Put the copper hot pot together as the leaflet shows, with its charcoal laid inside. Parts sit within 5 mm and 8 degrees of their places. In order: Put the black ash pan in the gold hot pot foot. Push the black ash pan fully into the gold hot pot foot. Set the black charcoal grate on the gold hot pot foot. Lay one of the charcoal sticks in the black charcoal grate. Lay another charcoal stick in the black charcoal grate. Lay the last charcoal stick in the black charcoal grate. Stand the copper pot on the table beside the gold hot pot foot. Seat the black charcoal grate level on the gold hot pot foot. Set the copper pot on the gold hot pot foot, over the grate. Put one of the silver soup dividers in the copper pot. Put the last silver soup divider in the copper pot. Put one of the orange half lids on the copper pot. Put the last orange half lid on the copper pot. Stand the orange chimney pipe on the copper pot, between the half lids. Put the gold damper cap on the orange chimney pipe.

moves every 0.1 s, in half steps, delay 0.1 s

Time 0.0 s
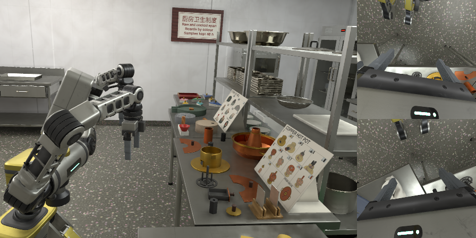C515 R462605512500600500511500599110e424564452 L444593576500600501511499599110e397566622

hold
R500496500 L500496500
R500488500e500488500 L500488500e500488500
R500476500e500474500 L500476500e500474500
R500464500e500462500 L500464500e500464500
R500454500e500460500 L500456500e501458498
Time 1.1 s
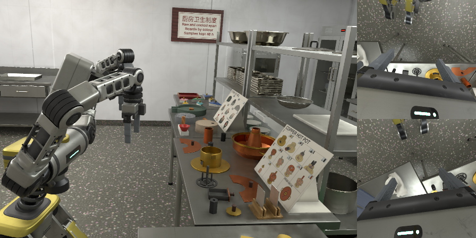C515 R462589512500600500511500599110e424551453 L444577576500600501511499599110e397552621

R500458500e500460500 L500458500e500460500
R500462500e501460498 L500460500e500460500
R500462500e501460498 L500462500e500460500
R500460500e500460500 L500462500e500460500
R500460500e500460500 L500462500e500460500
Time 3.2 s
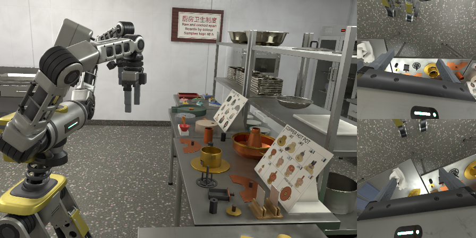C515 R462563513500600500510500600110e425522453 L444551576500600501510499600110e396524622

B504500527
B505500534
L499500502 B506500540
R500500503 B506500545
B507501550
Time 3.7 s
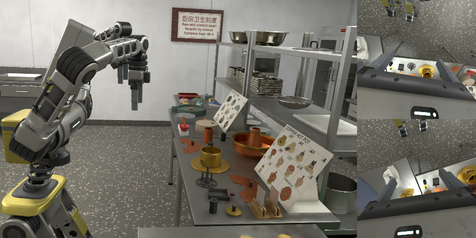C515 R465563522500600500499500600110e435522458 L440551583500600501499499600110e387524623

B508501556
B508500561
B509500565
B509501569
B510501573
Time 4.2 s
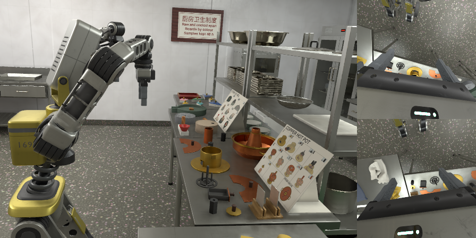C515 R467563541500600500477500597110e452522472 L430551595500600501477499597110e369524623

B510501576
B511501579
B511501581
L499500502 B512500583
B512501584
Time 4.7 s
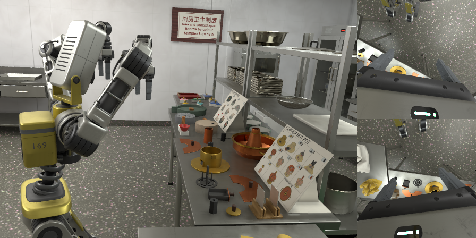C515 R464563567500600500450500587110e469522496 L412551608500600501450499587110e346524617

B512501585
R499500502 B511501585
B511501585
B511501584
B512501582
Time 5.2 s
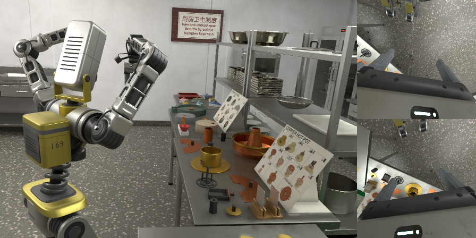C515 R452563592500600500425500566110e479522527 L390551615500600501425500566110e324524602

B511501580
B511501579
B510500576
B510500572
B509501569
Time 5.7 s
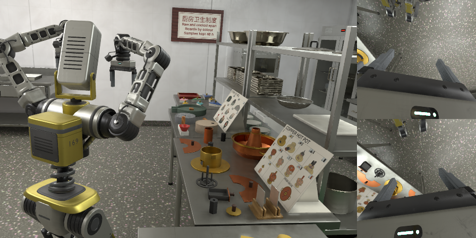C515 R433563612500600500409500541110e479522558 L367551614500600500409500541110e309524583

B509501565
B508500560
B508500555
L503498500 B507500550
B506500545
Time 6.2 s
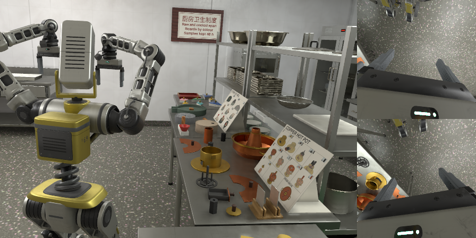C515 R416563623500600500402500518110e473522581 L351551609500600500402499518110e301524565

B505500539
R503500500 B505501533
R503500500 B504501527
B503500520
B502500514
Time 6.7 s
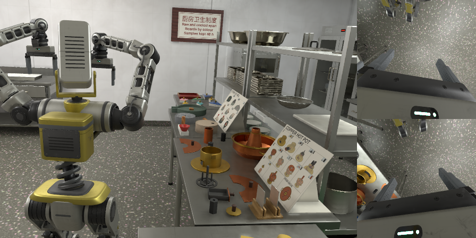C515 R403563627500600500400500503110e466522595 L341551605500600500400500503110e299524553

L503500500 B501500507
B501500500
B503500494
B507500487
R502500501 B511499480
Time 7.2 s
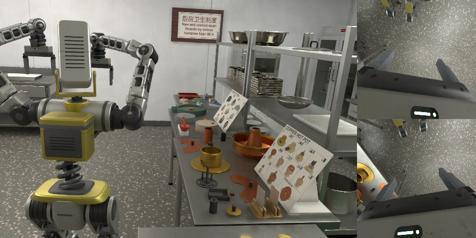C515 R403563628500600500400500502110e465522596 L341551605499600500400499502110e299524553

B514499473
L503500503 B517500467
L502500501 B521500460
B524499454
R503500503 B527498449
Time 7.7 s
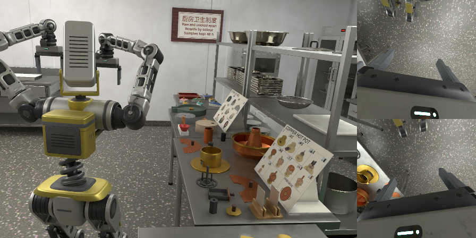C515 R412562635500600500401500513110e472522596 L349551619499600500401499513110e301524572

B530498444
B532498438
B534498433
L502500501 B537498430
B539498427
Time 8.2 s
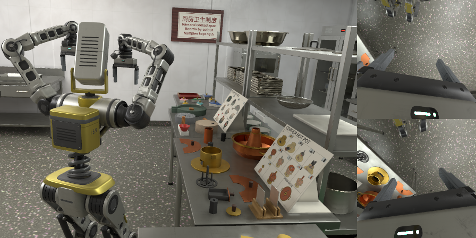C515 R435562646500600500406500535110e484522595 L369551645500600500406499535110e313524610

B540497423
B541497420
B543497418
B544497417
B544496416
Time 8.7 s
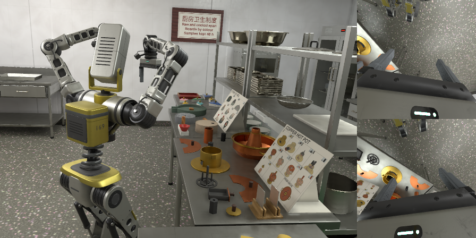C515 R471562654500600500422500563110e502522589 L408551673500600501422499563110e347524662

B544496416
B544496416
B543497417
B542497418
B542497420
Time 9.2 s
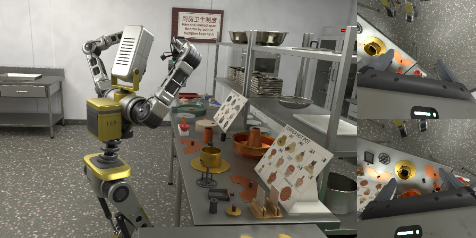C515 R506563649500600500446500584110e516522577 L453551688500600501446499584110e391524696

R500500497 B541497422
B539497425
B537497429
B535498433
B532498438
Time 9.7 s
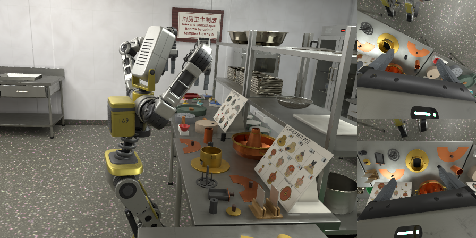C515 R533563637500600500469500595110e523522567 L491551688500600501469499595110e429524711

B530499442
B527499448
R499500502 B524499453
B521499459
B518499465
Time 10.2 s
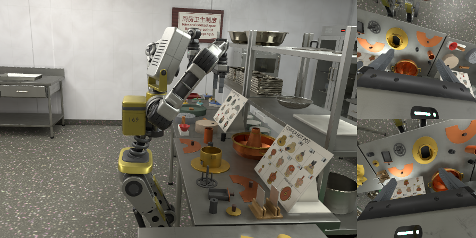C515 R552563623500600500490500599110e527522556 L522551681500600501490499599110e465524717

B515500472
L497500500 B512500479
B508500486
R499500502 B504500492
hold
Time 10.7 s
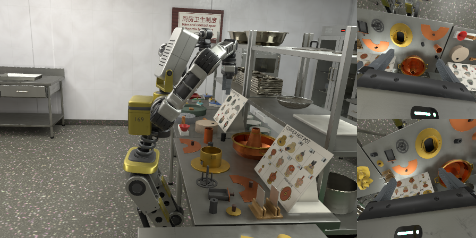C515 R560563615500600500500500600110e529522551 L535551676500600501500499600110e483524717

L499500502
hold
hold
L500500500
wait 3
L502498507498496499500
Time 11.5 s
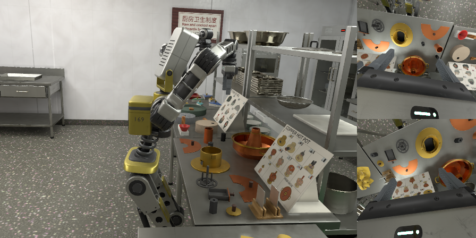C515 R560563614500600500500500600110e529522551 L536551676500600501500499600110e483524717

L504498517497492497500
L507496529497486495500
L509496539494478492500e480516517
L510496550491472489500e475520521
L510498563491468489500e474528528
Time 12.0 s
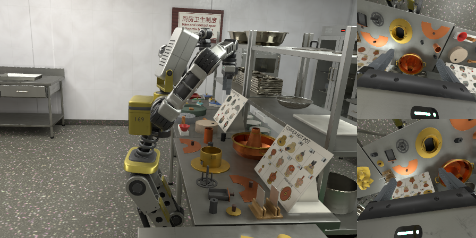C515 R560563614500600500500500600110e529522551 L537550682504600497490503599110e481526720

L511500574488464490500e474536531
L513506584485460490500e473542535
L512514591482458490500e474548538
L510522597481456492500e478554539
L510534600480454496500e482562540
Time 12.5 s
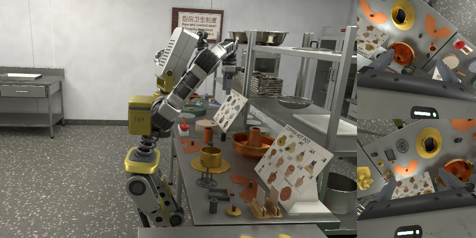C515 R560563614500600500500500600110e529522551 L540551702516598488457518589110e474537729

L512548598478452498500e488566539
L515560594477452502500e495570537
L519570589478454505500e505572535
L524582580479458509500e514574533
L530590567480462512500e522574529
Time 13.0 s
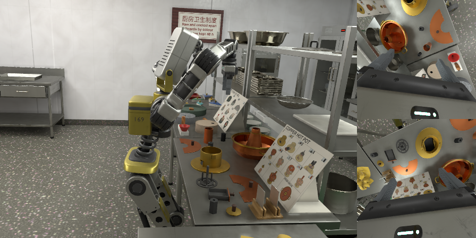C515 R560563614500600500500500600110e529522551 L544565728525594476425535556110e471555739

L537596552483464514500e534572525
L543598539487468518500e540568521
L548596524492472519500e547560516
L552590512495476519500e554550511
L556584502499480520500e562540507
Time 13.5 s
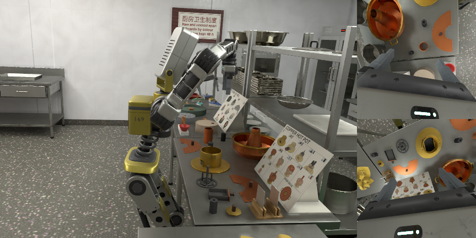C515 R560563615500600500500500600110e529522551 L554590741521593469407529524110e481574746

L556576495502482520500
L556566489507484519500e562528497
Re501496498 L554554485511486517500e562518494
Re501502498 L550544484514488514500e556508492
L547532487517490511500e552504491
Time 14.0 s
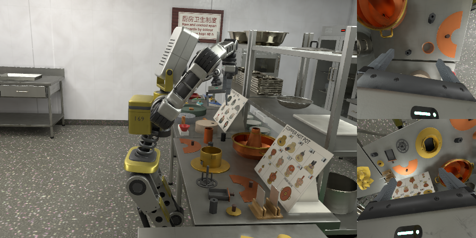C515 R560563615500600500500500600110e529521551 L569610740509596475401511509110e498583746

Re500500500 L542528488518492510500e549500489
Re500502500 L537520490518494507500e543494489
L533512491518494507500e540494486
Re500500500 L529506493516494506500e533490489
L522504495513496503500e523492491
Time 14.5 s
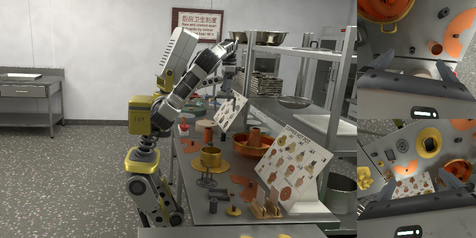C515 R560563614500600500500500600110e529522551 L581616736501600492400501501110e513582742

L517502498510496501500e514494493
L511502499507498501500e509494495
L507500498506500499500
hold
hold
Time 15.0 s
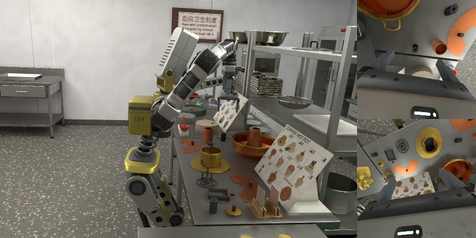C515 R560563614500600500500500600110e529522551 L585617736500600500400500499110e515580741

R500502497 L499502502500500500460
R500514487 L499510504500500500460
R499528473500500500482 L499524507500500500460
R499544460 L498548514500500500484
R498562449500502500500e498514443 L496570523
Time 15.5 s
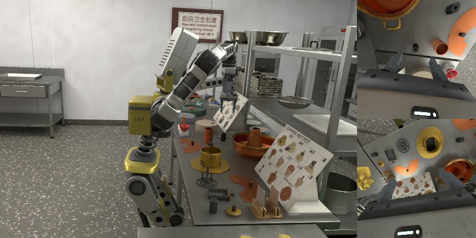C515 R559566612500600500500500600106e529523547 L585619737500600500400500499062e515581741

R500586440e497522435 L496592530
R499602436e502530432 L496602533498498499500
R498610433e504538433 L497596531
R498610433500502500500e503540437 L497580526
R498610433e503542443 L497556519
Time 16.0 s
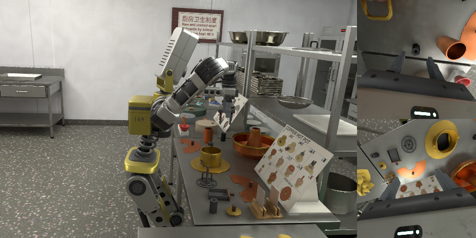C515 R559589596500600500501500600092e529530530 L584643744500600500400500498056e512586742

R497610435e504544446 L499534510
R497610435e503548450 L499514504
R498610433e503554450 L500504500
R498608433500502500500e506580440
R498608433e503598437
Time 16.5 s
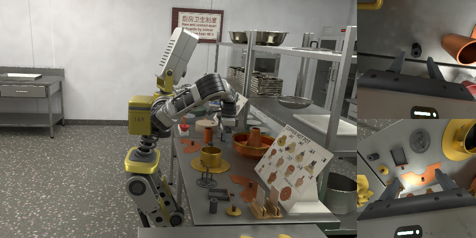C515 R559620578500600500502500600092e530543515 L583651747500600500400500498056e512588742

R500610435e495604441
R499608439e487602450
R500604448e484592460
R499594457498502499500e485572472
R499562470
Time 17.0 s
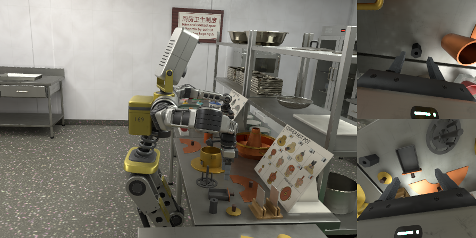C515 R558649561500600501503499600092e528570500 L583651747500600500400500498056e512588742

R500528482
R501508493
R501502498
hold
hold
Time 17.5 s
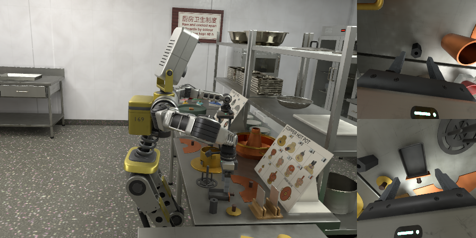C515 R558658557500600500504500600092e527576498 L583651747500600500400500498056e512588742

R500506500
R500516500e500516497
R500530500e504526501
R500540500
R502542501
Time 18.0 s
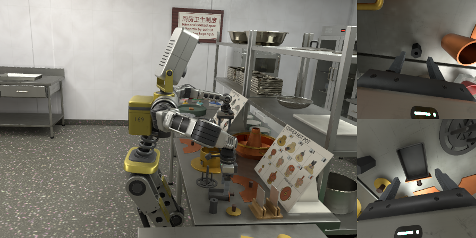C515 R558663557500600500504500600092e527578498 L583651747500600500400500498056e512588742

R500538500
R500526500
R500516500
hold
R500502500
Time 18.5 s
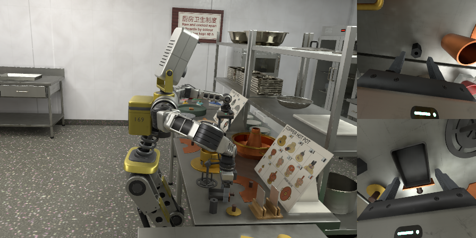C515 R558671557500600500504500600092e530582500 L583651747500600500400500498056e512588742

hold
R500500500500500500460
R500500500500500500460
R500500500500500500460
R500500500500500500460
R500500500500500500490
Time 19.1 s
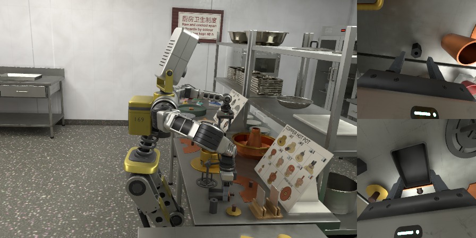C515 R558671557500600500504500600066e530582500 L583651747500600500400500498056e512588742

R500500500500500500490
R500500500500500500490
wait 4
R500484500
R500464500
R500432500
R497404503500502500500
R494400510500510500500
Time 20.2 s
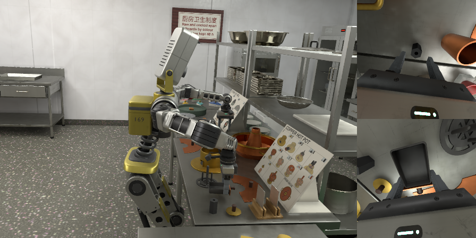C515 R558660557500600500504500600066e527580498 L584651747500600500400500498056e512588742

R490414518500520500500
R486438530500532500500e508470509
R480460543500544500500e525470521
R475480552500554500500
R471494557502560501500
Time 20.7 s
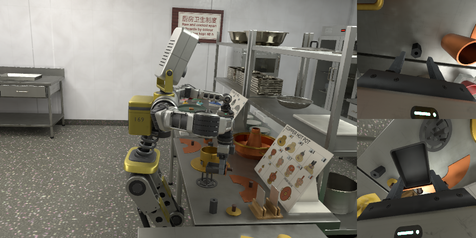C515 R554642565501600500532500595066e527571499 L583651747500600500400500498056e512588742

R468500560502562501500
R470498561502564501500
R470498561502564501500e549484551
R470498561500564500500
R468498560500564500500
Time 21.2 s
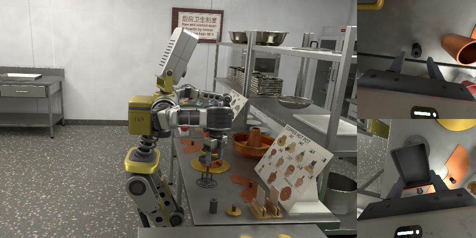C515 R546642581500600500579500561066e539568510 L584651747500600500400500498056e512588742

R468500560502564501500
R470500561502566501500
R470498561500566500500e539488572
R470498561500564500500e534486575
R471498559501564498500e528490576
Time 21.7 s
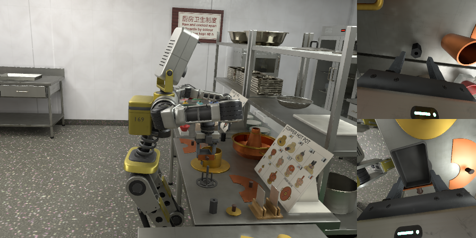C515 R538641597500600499600500506066e551565528 L583651747500600500400500498056e512588742

R470498558501564498500e524492577
R468498560502564501500e520492576
R470498561502564501500
R470498561500564500500
R468498560500564500500
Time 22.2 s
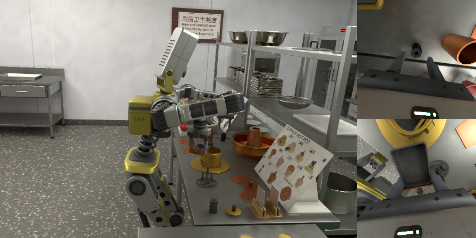C515 R530641614500600500586500449066e558563550 L584651747500600500400500498056e512588742

R468498560500564500500
R471498559503564500500
R471500559503564500500
R471502557500560500500
R473510551500556500500
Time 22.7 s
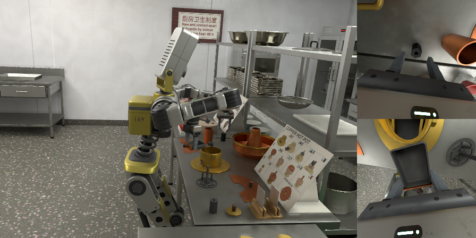C515 R521641630500600500542500409066e558562570 L583651747500600500400500498056e512588742

R480526543500546500500
R484542531500534500500
R490560518500520500500
R495572509500510500500
R499572504
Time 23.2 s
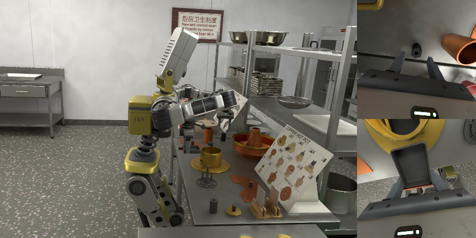C515 R517652638500600499511499401066e555566585 L583651747500600500400500498056e512588742

R500564500503500500500e506556505
R501546498e507556498
R501528498e504540498
R500512500e503522497
Re499506502
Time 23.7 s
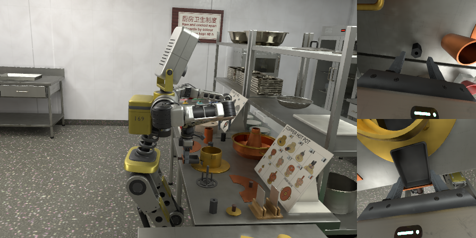C515 R517665639500600500510500401066e557579587 L584651747500600500400500498056e512587742

hold
hold
R503502500e502514494
R507504501e505524491
R512508502499502502500e505520491
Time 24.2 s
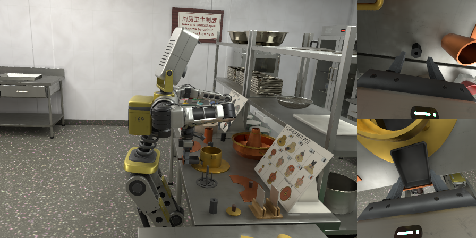C515 R517666639500600500510500401066e557581587 L583651747500600500400500498056e512588742

R516508503e503516490
R523506504e504516485
R530502504e506504484
R537502502
R546500504
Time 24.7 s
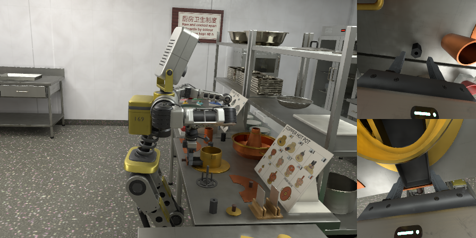C515 R523668640499600500509500400066e558585583 L583652747500600500400500498056e512588742

R550500505
R549502504
R536502504
R522502502
R509502502
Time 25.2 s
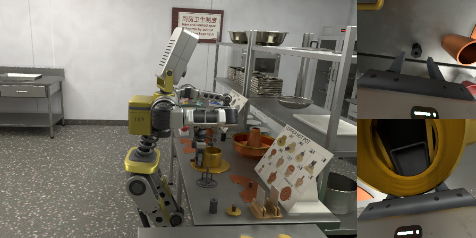C515 R534668641499600500509500400066e559585579 L584651747500600500400500498056e512588742

hold
hold
R500498500
R500500500500500500527
R500500500
hold
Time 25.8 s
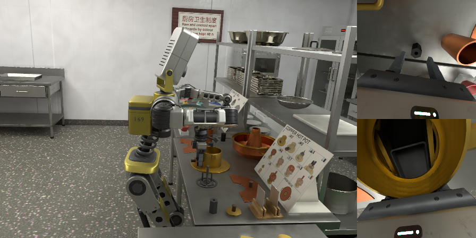C515 R535668641499600500509500400085e559585579 L583651747500600500400500498056e512588742

hold
hold
R493500499500500497500
R483500499501500493500
R471498497502498488500
R463498495502498486500
